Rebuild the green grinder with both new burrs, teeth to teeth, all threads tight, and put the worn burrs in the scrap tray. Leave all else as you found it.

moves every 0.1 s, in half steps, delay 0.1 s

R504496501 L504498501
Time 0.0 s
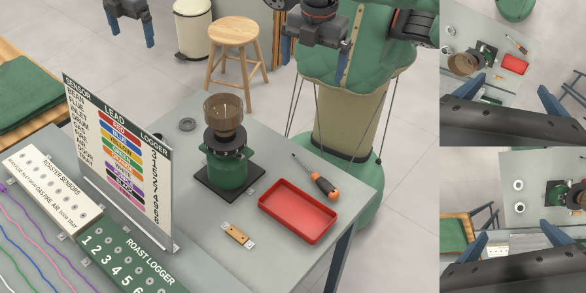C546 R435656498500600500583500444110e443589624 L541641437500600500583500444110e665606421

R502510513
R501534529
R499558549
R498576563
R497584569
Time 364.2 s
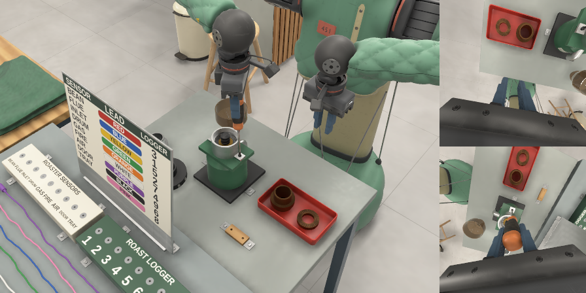C546 R501675445500600500483500401029e441603556 L554694447500600500427500569022e675627413

R500496500500388500500e480548478
R500496500500384500500
R502498500500382500500e480552478
R502498500500382500500
R502496502500382500500e484548479
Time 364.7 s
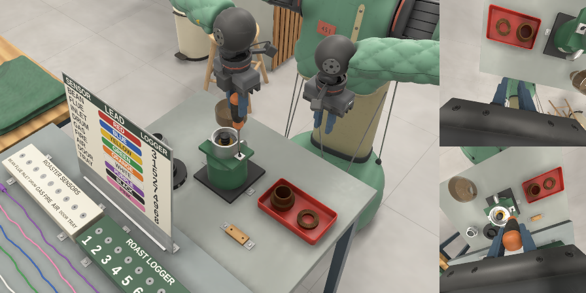C546 R501674444500600500569500428029e436614553 L554694447500600500427500569022e675627413

R502498502500382500500
R504496503500382500500e488544479
R503498505500384500500
R503496505500384500500e491540482
R501498504500380502500
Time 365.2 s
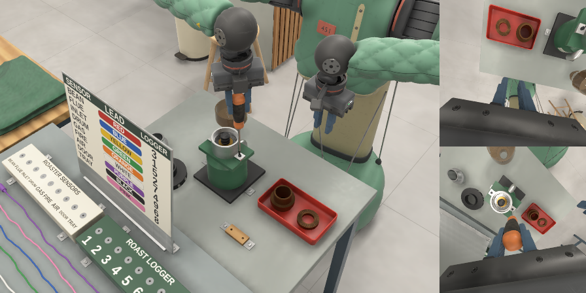C546 R502674444500600500597500524029e432624550 L554694447500600500427500569022e675627413

R501498504500382502500e491540482
R501498506500384500500
R501496506500384500500e493540484
R501498506500382500500e495538485
R501496504500384500500
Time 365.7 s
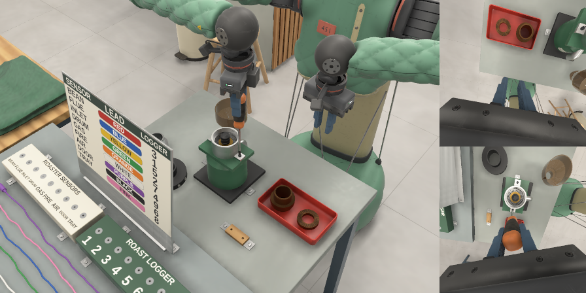C546 R502674445500600500526500597029e429633547 L554694447500600500427500569022e675627413

R499496506500384500500e495538485
R499498506500382500500
R499498506500382500500e497536485
R497498504500382500500
R497496504500384500500e496536487
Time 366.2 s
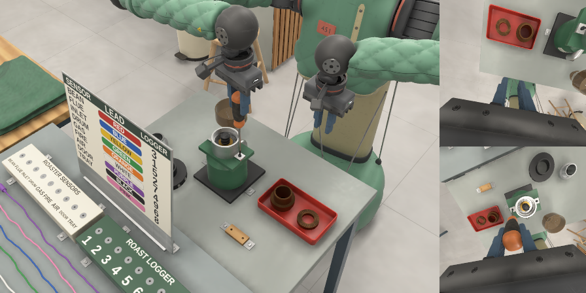C546 R502674446500600500428500570029e428642545 L554694447500600500427500569022e675627413

R497498504500386500500e498532487
R499502504498424500500
R499508504500474500500
R502506502500536500500
R502504502500586500500e505488497
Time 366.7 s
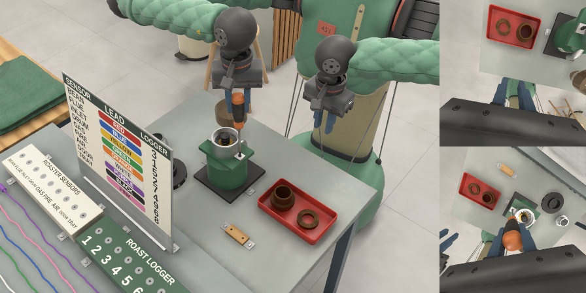C546 R501675446500600500400500503029e427647544 L554694447500600500427500569022e675627413

R504502503500612500500
R502502502498616500500e504480503
R502502500500620500500
R500502500500618498500e506478501
R500502498500618500500
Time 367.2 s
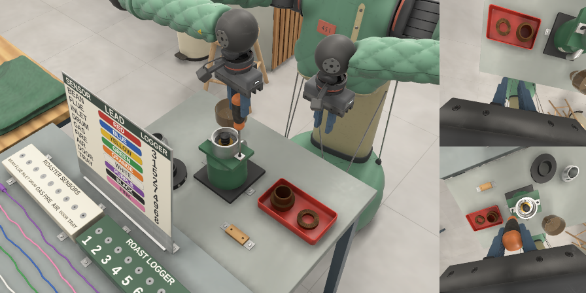C546 R502676446500600500441500581029e428641545 L554694447500600500427500569022e675627413

R500502500500616500500e508478500
R500502500500616500500
R500502500498616500500e507474503
R500502500498620500500
R498502500500618500500e510472502
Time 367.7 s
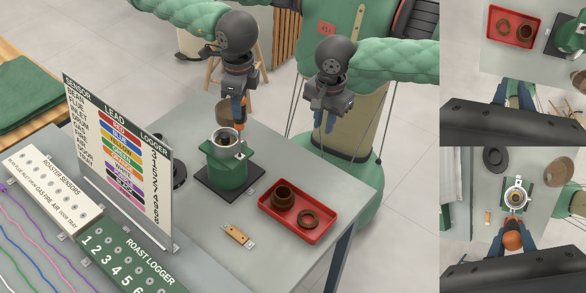C546 R502676445500600500542500591029e429633547 L554694447500600500427500569022e675627413

R498502500500620500500
R498502500500618500500e512472502
R498502502498616500500
R498502502498616500500e511470504
R497502504500616500500
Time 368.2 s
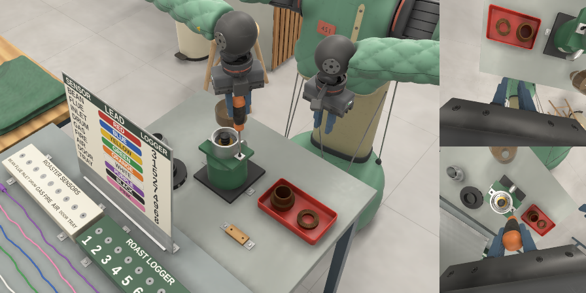C546 R502676445500600500600500508029e432624550 L554694447500600500427500569022e675627413

R497502504500618500500e514468503
R497502504500620500500
R497502504500616500500e518466503
R499502504500620500500
R499502506500616500500e520462504
